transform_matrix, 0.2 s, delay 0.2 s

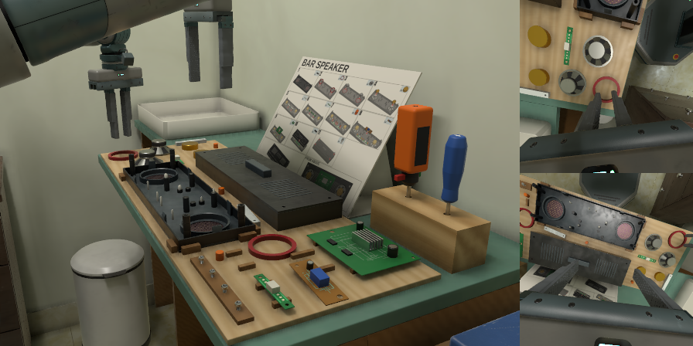R 607 56 1036, 0 0 -100, 0 100 0, 128. L 504 359 875, 0 0 -100, -98 -20 0, 25. Base. Camera 97 -878 1167, 54 78 -31, 82 -57 -1
right matrix: -1.000 0.001 -0.002 0.607 0.001 1.000 -0.002 0.056 0.002 -0.002 -1.000 1.036; gripper: 0.128
left matrix: 0.204 -0.979 -0.004 0.504 -0.979 -0.204 -0.002 0.359 0.002 0.004 -1.000 0.875; gripper: 0.025
base: 0.000 0.000 0.000

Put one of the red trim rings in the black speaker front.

left matrix: 0.118 -0.993 -0.005 0.504 -0.993 -0.118 -0.004 0.360 0.003 0.005 -1.000 0.868
